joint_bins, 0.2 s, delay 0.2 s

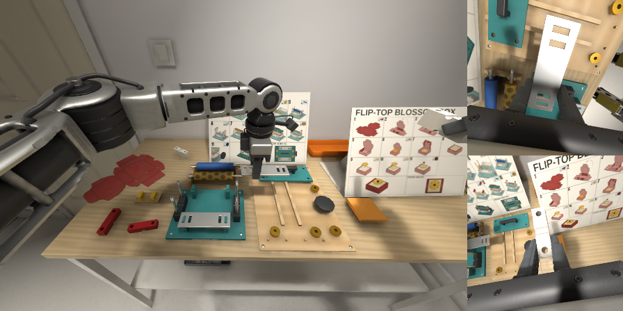R joints 123 95 -81 125 -88 92 30, 368 -395 316, 63 0 -78, 0 -100 0, 20. L joints 98 0 -95 70 99 -88 -20, 464 -63 134, 1 0 -100, -100 1 -1, 41. Torso joints 358. Base. Head 0 37. Camera 127 0 440, 80 0 -61, 0 -100 0

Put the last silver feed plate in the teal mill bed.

128 128 128 128 128 128 128 0 127 156 128 150 125 127 122 72 128 128 128 128 128 128
